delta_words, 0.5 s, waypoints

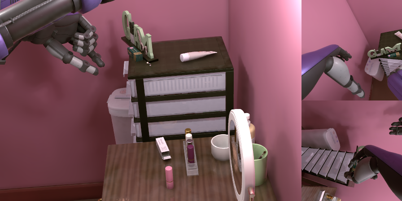R -240 654 1408, 75 63 -21, 28 -1 96, 4, tips 37 56 218, 37 110 219, 10 62 126, -16 58 117, -34 58 109. L -348 422 1642, 0 100 0, -70 0 -72, 168, tips 26 19 216, 37 -182 218, 7 -183 219, -22 -184 213, -49 -181 180. Camera 765, -4 50 87, 100 9 0

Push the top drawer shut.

done
